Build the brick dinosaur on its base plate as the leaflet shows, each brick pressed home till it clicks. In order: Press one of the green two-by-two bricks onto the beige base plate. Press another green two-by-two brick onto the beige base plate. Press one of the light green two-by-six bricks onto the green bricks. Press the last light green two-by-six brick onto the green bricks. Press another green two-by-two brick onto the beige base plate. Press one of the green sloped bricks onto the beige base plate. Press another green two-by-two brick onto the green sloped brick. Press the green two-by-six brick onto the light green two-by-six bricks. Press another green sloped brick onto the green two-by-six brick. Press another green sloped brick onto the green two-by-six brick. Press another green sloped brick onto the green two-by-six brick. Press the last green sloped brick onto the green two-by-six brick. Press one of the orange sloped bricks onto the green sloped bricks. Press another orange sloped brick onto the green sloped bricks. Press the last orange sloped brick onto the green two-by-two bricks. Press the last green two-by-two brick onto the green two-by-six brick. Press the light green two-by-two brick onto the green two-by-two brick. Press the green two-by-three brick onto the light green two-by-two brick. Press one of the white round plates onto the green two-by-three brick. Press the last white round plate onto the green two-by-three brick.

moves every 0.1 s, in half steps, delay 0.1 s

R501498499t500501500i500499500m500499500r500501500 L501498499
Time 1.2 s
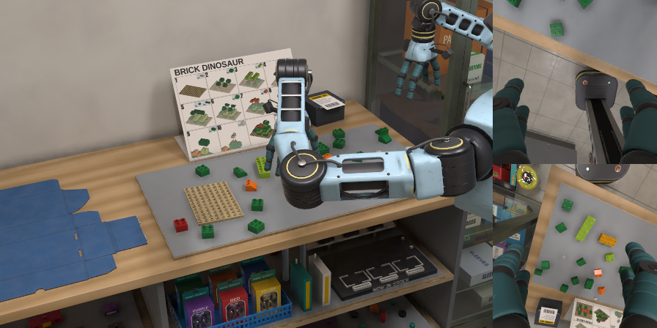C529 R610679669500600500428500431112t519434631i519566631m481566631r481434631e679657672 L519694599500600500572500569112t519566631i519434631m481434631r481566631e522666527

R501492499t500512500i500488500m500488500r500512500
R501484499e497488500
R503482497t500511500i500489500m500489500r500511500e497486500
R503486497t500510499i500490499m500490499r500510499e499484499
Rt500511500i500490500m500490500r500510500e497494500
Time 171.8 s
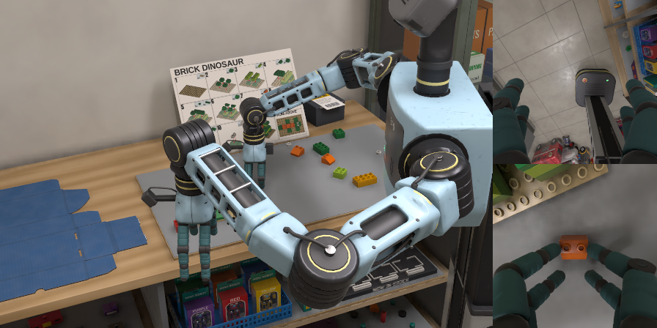C529 R496744657500600500506500600030t519476630i519522630m481521630r481479630e567662665 L471679489500600500505500600112t519566631i519434631m481434631r481566631e523651439

hold
Rt500506500i500495500m500494500r500506500
Rt500512500i500488500m500488500r500512500
Rt500509500i500490500m500491500r500509500
Rt500508497i500486495m500487495r500513495
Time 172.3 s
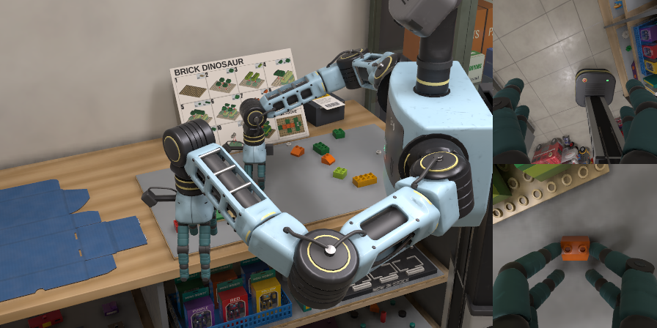C529 R496745657500600500506500600027t519479632i519523632m481519631r481481631e567663664 L471679489500600500505500600112t519566631i519434631m481434631r481566631e523651439

Rt500520490i500468483m500473485r500527485
Rt500530483i500454469m500462472r500538472
Rt500530483i500455469m500469476r500531476
Rt500532483i500453468m500471478r500529478
hold
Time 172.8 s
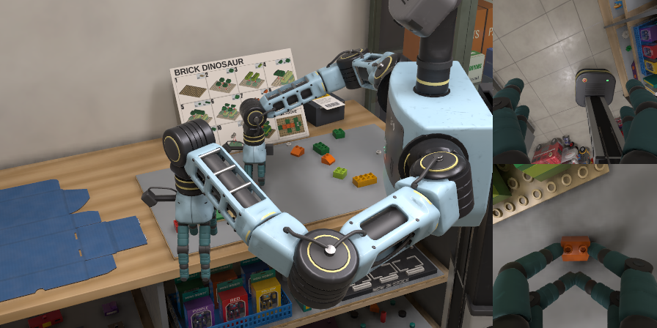C529 R496745657500600500506500600024t519481630i519521631m481505625r481495625e567663664 L471679489500600500505500600112t519566631i519434631m481434631r481566631e523651439

hold
R501478499
R497450497500504500500
R483412489500520500500
R466382480501540499500
R439368464503570500500
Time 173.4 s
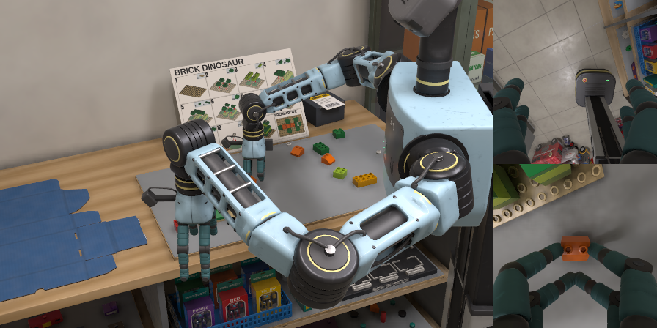C529 R495741657500600500507500600024t519481630i519521631m481505625r481495625e568661665 L471679489500600500505500600112t519566631i519434631m481434631r481566631e523651439

R414372450504596499500
R394406438503616497500
R386448433503626497500
R390498434503622497500
R402534440503610497500
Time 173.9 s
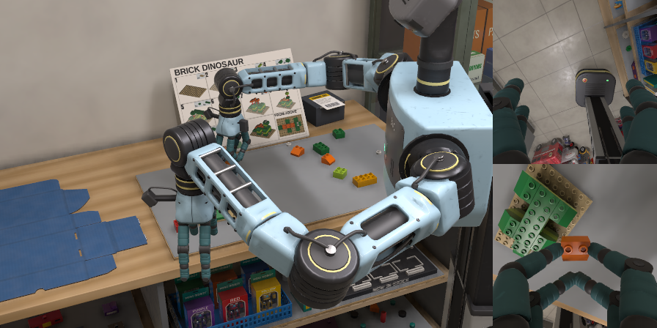C529 R479718648502600501565498576024t519481630i519521631m481505625r481495625e554664659 L471679489500600500505500600112t519566631i519434631m481434631r481566631e523651439

R430550454504582499500
R456550470503554500500
R479534484
hold
R499508496501504501500
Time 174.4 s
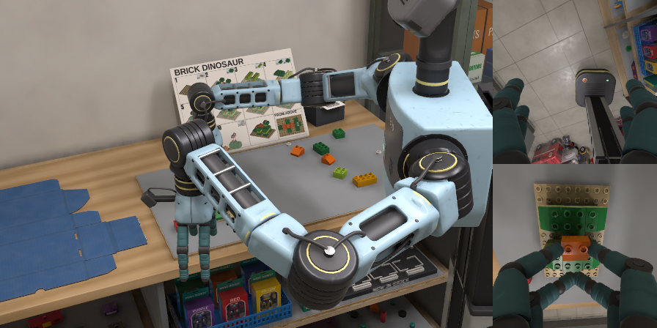C529 R465725640504600501595496532024t519481630i519521631m481505625r481495625e539670648 L471679489500600500505500600112t519566631i519434631m481434631r481566631e523651439

hold
hold
hold
R504502501
R506504503500498500500
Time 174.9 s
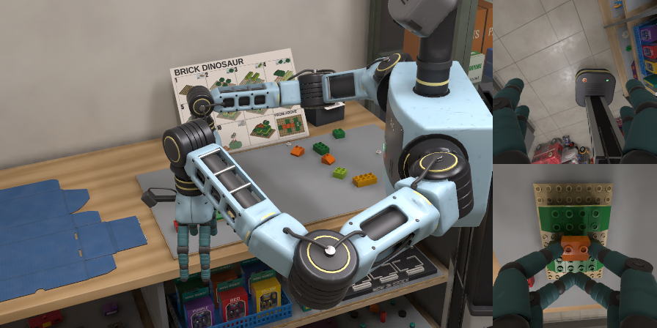C529 R464726639504600501595496531024t519481630i519521631m481505625r481495625e539670647 L471679489500600500505500600112t519566631i519434631m481434631r481566631e523651439

R506506503
R504506501
R503508500
R503510500t499531484i500453466
R503516500
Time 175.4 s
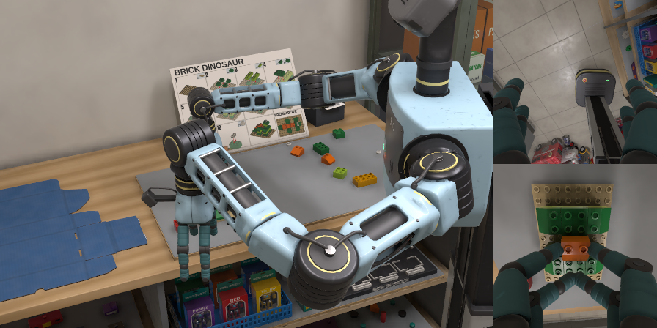C529 R465728640504600501595496531024t519481630i519521631m481505625r481495625e539670647 L471679489500600500505500600112t519566631i519434631m481434631r481566631e523651439

R503520500
R501522499
R501524499
hold
hold
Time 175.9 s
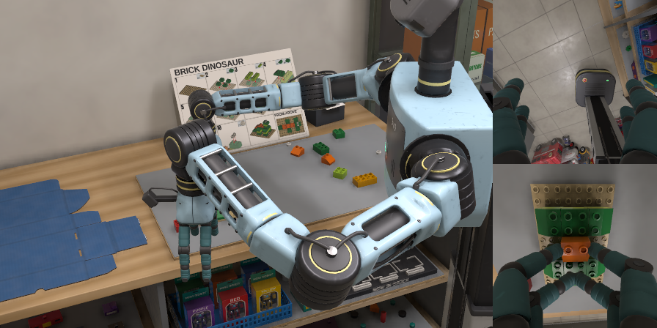C529 R464729640503600502595496531024t518481630i519521631m481505625r481495625e539671646 L472679489500600500505500600112t519566631i519434631m481434631r481566631e523651439

Rt500531483i500453468
hold
R503518500
hold
Rt500524489i500461479m500477485r500523485
R503510500497500500500t500509498i500485496m500492496r500508496
R503504500500500500500t500499500i500501500m500501500r500499500
R503502500t500497500i500503500m500503500r500497500
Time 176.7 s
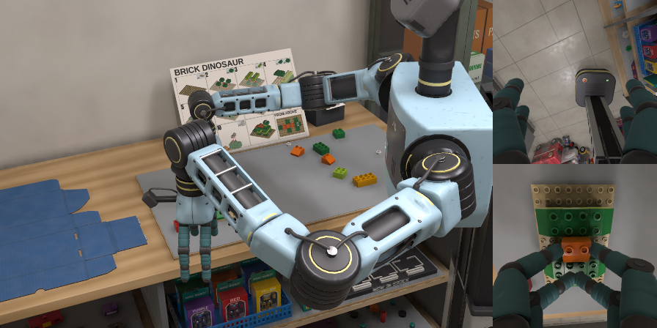C529 R464729640503600503595496531025t518481630i519523631m481505626r481494626e538671646 L472679489500600500505500600112t519566631i519434631m481434631r481566631e522651439

R503498500t500495500i500504500m500505500r500495500
Rt500490501i500508500m500516503r500484503
R504490499i500508499m500518504r500483504
R504486496t500495501i500503500m500516504r500484504
R503478497i500499500m500511503r500490503
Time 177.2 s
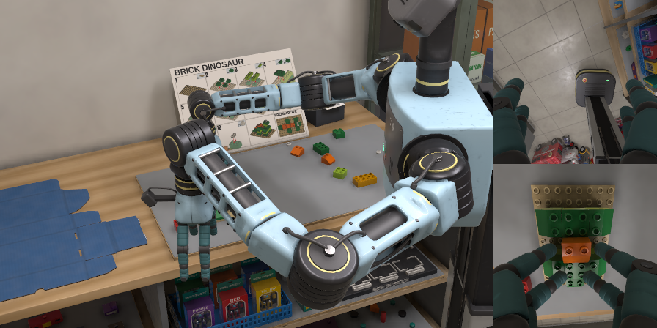C529 R464729640503600503595496531044t518471631i519531631m481520629r481480629e539671647 L471679489500600500505500600112t519566631i519434631m481434631r481566631e523651439

R501466499m500506501r500494501
R504454501500502500500t500499500i500499500m500505500r500495500
R514448511500506500500m500503500r500497500
R528450526500512500500r500498500
R556462557499526501500
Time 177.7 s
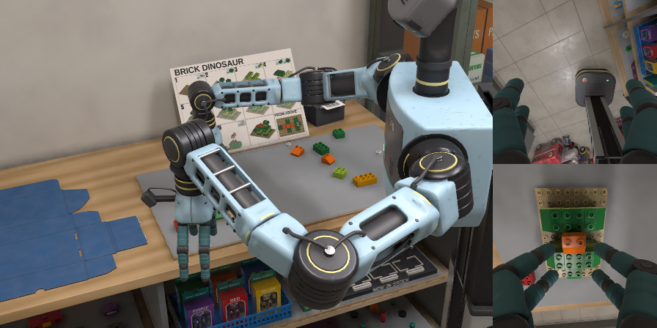C529 R465723640503600503595496530043t518470631i519530631m481529631r481471631e539669648 L471679489500600500505500600112t519566631i519434631m481434631r481566631e523651439

R584476586499538501500
R608490613499550501500
R623496628499556501500
R630498635499560501500
R635498637499562501500
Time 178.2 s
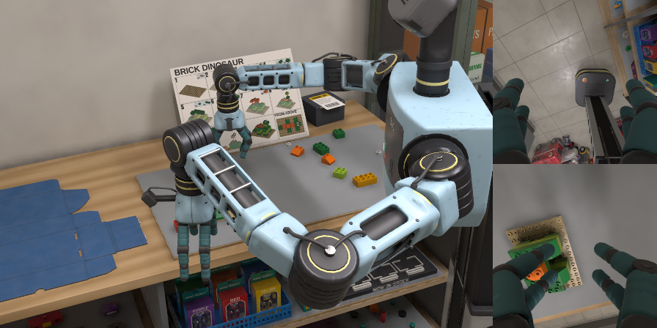C529 R482719659502600501600498502044t518470631i519530631m481530631r481471631e555664660 L471679489500600500505500600112t519566631i519434631m481434631r481566631e523651439

R635500637499564501500
R635506637500564500500
R632526637500562500500
R630548635501562501500
R622570627501558501500
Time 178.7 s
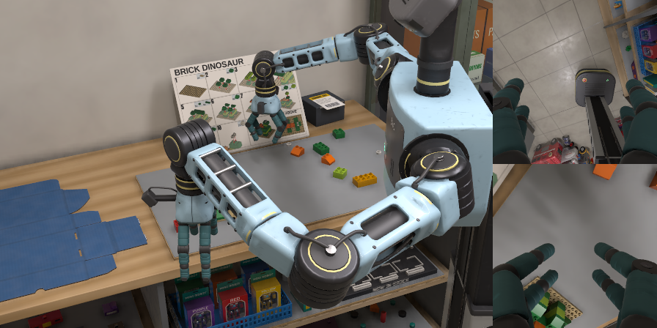C529 R508721686501600500592499460044t518470631i519530631m481530631r481471631e578647668 L472679489500600500505500600112t519566631i519434631m481434631r481566631e523651439

R609580611501552501500
R583576584501538501500
R555562553503524500500
R528540526
R514520509503504500500
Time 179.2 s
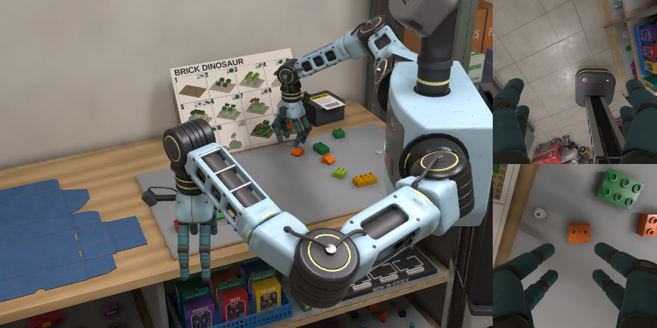C529 R525736705500600499576499435044t518470631i519530631m481530631r481471631e581643669 L471679489500600500505500600112t519566631i519434631m481434631r481566631e523651439

hold
hold
hold
hold
R506510494
R509524489500498500500i500499500m500499500
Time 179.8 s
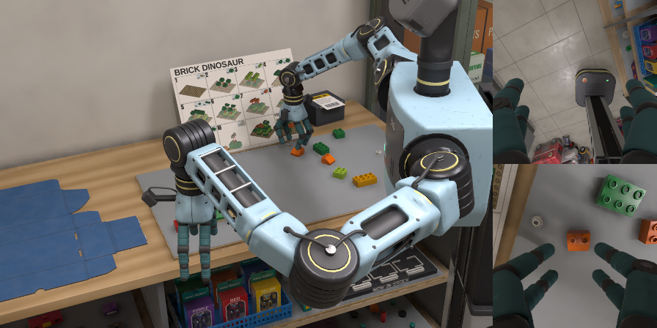C529 R526738706500600500576500435044t518470631i519530631m481530631r481471631e581644669 L471679489500600500505500600112t519566631i519434631m481434631r481566631e523651439

R509534489t500506499i500490498m500491498r500509498
R506536492t500504500i500496500m500496500r500503500
R504528496t500510498i500485496m500485497r500515497
R503520497501500501500t500501501i500501501m500501501r500499501
hold
